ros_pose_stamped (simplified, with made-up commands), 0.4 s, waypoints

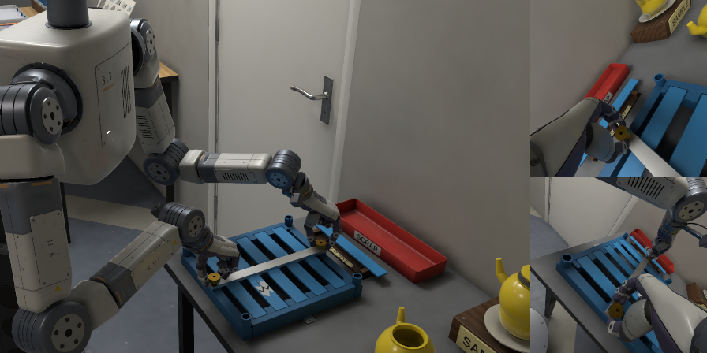R 309 53 820, -1 0 -100, 57 82 -1, 34, tips 15 22 124, 24 72 126, 7 71 125, -10 41 66, -21 39 59. L 532 249 821, 0 -1 -100, -96 -26 0, 20, tips 14 -27 124, 24 -63 126, 6 -61 125, -10 -43 56, -22 -42 51. Base. Camera 569 -1025 1663, -13 88 -47, 98 17 5
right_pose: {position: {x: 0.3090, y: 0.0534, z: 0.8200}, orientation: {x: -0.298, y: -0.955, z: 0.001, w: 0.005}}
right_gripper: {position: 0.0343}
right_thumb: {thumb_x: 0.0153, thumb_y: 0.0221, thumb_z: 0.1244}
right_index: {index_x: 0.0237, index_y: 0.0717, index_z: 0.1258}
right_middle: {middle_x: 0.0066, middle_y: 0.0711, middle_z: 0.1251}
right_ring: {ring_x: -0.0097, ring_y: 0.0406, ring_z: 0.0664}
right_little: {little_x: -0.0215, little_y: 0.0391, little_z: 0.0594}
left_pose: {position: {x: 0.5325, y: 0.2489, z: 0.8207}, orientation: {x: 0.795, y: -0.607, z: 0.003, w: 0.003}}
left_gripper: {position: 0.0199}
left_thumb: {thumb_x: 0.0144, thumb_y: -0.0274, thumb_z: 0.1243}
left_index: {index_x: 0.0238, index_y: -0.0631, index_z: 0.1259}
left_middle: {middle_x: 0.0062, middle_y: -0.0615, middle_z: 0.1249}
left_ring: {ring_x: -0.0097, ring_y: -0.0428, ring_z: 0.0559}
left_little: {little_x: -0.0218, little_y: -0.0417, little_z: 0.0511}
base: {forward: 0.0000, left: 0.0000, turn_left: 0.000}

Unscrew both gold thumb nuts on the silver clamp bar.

right_pose: {position: {x: 0.3099, y: 0.0533, z: 0.8197}, orientation: {x: -0.716, y: -0.698, z: 0.003, w: 0.002}}
right_gripper: {position: 0.0250}
right_thumb: {thumb_x: 0.0153, thumb_y: 0.0271, thumb_z: 0.1244}
right_index: {index_x: 0.0237, index_y: 0.0657, index_z: 0.1258}
right_middle: {middle_x: 0.0066, middle_y: 0.0666, middle_z: 0.1251}
right_ring: {ring_x: -0.0097, ring_y: 0.0407, ring_z: 0.0659}
right_little: {little_x: -0.0213, little_y: 0.0390, little_z: 0.0594}
left_pose: {position: {x: 0.5328, y: 0.2469, z: 0.8187}, orientation: {x: 0.988, y: -0.155, z: 0.001, w: 0.001}}
left_gripper: {position: 0.0042}
left_thumb: {thumb_x: 0.0204, thumb_y: -0.0433, thumb_z: 0.1203}
left_index: {index_x: 0.0221, index_y: -0.0528, index_z: 0.1229}
left_middle: {middle_x: 0.0061, middle_y: -0.0565, middle_z: 0.1230}
left_ring: {ring_x: -0.0102, ring_y: -0.0424, ring_z: 0.0560}
left_little: {little_x: -0.0212, little_y: -0.0409, little_z: 0.0517}
base: {forward: 0.0000, left: -0.0001, turn_left: 0.000}
